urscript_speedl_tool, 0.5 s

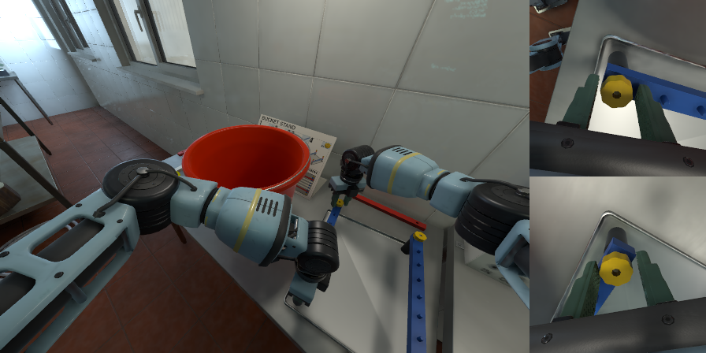R 289 515 457, 0 100 0, 99 0 15, 40. L 96 512 165, 0 100 0, 48 0 88, 40. Base. Head 0 40. Camera 616, 0 64 77, 100 0 0

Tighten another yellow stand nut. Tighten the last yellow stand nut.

speedl(in_tool([0.000, 0.000, 0.000, -0.01, -0.01, -2.06]), a=5) # right
rq_move(163) # right
speedl(in_tool([0.000, 0.000, 0.000, 0.00, 0.00, -2.02]), a=5) # left
rq_move(162) # left
set_base([0.000, 0.000, 0.000])
set_head([0.00, 0.00])
